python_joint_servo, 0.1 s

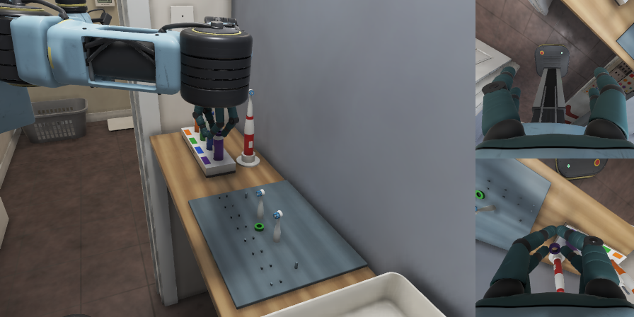R joints 84 73 -86 114 91 -89 -44, 418 -302 157, -5 5 -100, 9 99 4, 0, tips 19 -4 131, 19 9 131, -19 17 131, -19 -17 131. L joints 101 11 -79 115 -74 97 16, 283 -35 277, 0 0 -100, 0 -100 0, 112, tips 19 66 131, 19 -66 131, -19 -66 131, -19 66 131. Torso joints 767. Base. Camera -175 -763 494, 73 48 -48, 56 -83 2
right.servo_j([1.460, 1.266, -1.500, 1.981, 1.595, -1.558, -0.769])
right.gripper.move(0.000)
right.move_thumb(0.019, -0.004, 0.131)
right.move_index(0.019, 0.009, 0.131)
right.move_middle(-0.019, 0.017, 0.131)
right.move_ring(-0.019, -0.017, 0.131)
left.servo_j([1.767, 0.198, -1.379, 2.015, -1.296, 1.693, 0.281])
left.gripper.move(0.112)
left.move_thumb(0.019, 0.066, 0.131)
left.move_index(0.019, -0.066, 0.131)
left.move_middle(-0.019, -0.066, 0.131)
left.move_ring(-0.019, 0.066, 0.131)
torso.move(0.767)
base.move(0.000, 0.000, 0.000)

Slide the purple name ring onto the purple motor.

right.servo_j([1.539, 1.059, -1.480, 1.824, 1.606, -1.648, -0.828])
right.move_thumb(0.019, -0.003, 0.131)
right.move_index(0.019, 0.007, 0.131)
right.move_middle(-0.019, 0.015, 0.130)
right.move_ring(-0.019, -0.015, 0.130)
left.servo_j([1.768, 0.198, -1.377, 2.014, -1.294, 1.694, 0.282])
